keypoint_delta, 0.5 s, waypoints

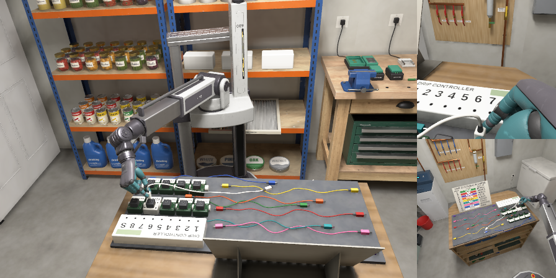R -281 823 954, 58 80 -17, -27 -1 -96, 0, tips 15 41 121, 16 62 122, 7 33 71, -8 28 64, -17 31 56. Base. Camera 925, -4 54 84, 100 7 0

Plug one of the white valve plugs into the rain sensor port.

R499509501502500504499500496t505531482i507465484m500500500r500500499l501500501 B500500500
